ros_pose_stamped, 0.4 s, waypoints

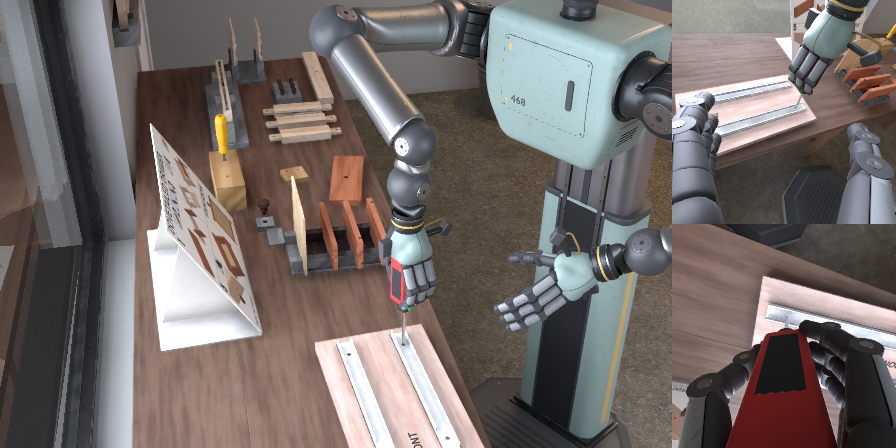R 467 -22 152, 1 -1 -100, 16 99 -1, 36, tips 0 -25 144, 23 23 146, 0 29 146, -23 28 146. L 417 186 251, 46 -75 -47, -81 -57 12, 126, tips 0 76 145, 23 -74 147, 0 -74 147, -23 -74 147. Base. Camera 1460 939 1204, -55 -63 -55, -75 66 -2
right_pose: {position: {x: 0.4673, y: -0.0216, z: 0.1516}, orientation: {x: 0.079, y: 0.997, z: -0.004, w: 0.003}}
right_gripper: {position: 0.0361}
right_thumb: {thumb_x: 0.0000, thumb_y: -0.0246, thumb_z: 0.1442}
right_index: {index_x: 0.0230, index_y: 0.0234, index_z: 0.1463}
right_middle: {middle_x: 0.0000, middle_y: 0.0292, middle_z: 0.1457}
right_ring: {ring_x: -0.0230, ring_y: 0.0276, ring_z: 0.1465}
left_pose: {position: {x: 0.4167, y: 0.1864, z: 0.2508}, orientation: {x: 0.774, y: -0.371, z: 0.429, w: 0.280}}
left_gripper: {position: 0.1261}
left_thumb: {thumb_x: 0.0000, thumb_y: 0.0757, thumb_z: 0.1449}
left_index: {index_x: 0.0230, index_y: -0.0741, index_z: 0.1465}
left_middle: {middle_x: 0.0000, middle_y: -0.0741, middle_z: 0.1465}
left_ring: {ring_x: -0.0230, ring_y: -0.0741, ring_z: 0.1465}
base: {forward: 0.0000, left: 0.0000, turn_left: 0.000}

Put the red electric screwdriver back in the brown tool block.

right_pose: {position: {x: 0.4675, y: -0.0236, z: 0.1700}, orientation: {x: 0.090, y: 0.996, z: -0.006, w: -0.002}}
right_gripper: {position: 0.0211}
right_thumb: {thumb_x: 0.0000, thumb_y: 0.0064, thumb_z: 0.1302}
right_index: {index_x: 0.0230, index_y: 0.0041, index_z: 0.1400}
right_middle: {middle_x: 0.0000, middle_y: 0.0186, middle_z: 0.1432}
right_ring: {ring_x: -0.0230, ring_y: 0.0085, ring_z: 0.1414}
left_pose: {position: {x: 0.4200, y: 0.1866, z: 0.2495}, orientation: {x: 0.775, y: -0.371, z: 0.429, w: 0.280}}
